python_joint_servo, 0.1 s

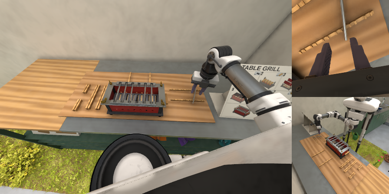R joints 108 98 -82 104 -81 97 -148, 512 -406 104, -1 -1 -100, -58 -82 2, 34. Torso joints 613. Base. Head -16 53. Camera 241 -21 536, 58 -17 -80, -28 -96 0
arm.servo_j([1.893, 1.703, -1.432, 1.821, -1.420, 1.686, -2.583])
arm.gripper.move(0.034)
torso.move(0.613)
base.move(0.000, 0.000, 0.000)
head.move(-0.280, 0.921)

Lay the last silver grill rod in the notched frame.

arm.servo_j([1.901, 1.686, -1.447, 1.785, -1.430, 1.669, -2.541])
head.move(-0.278, 0.920)
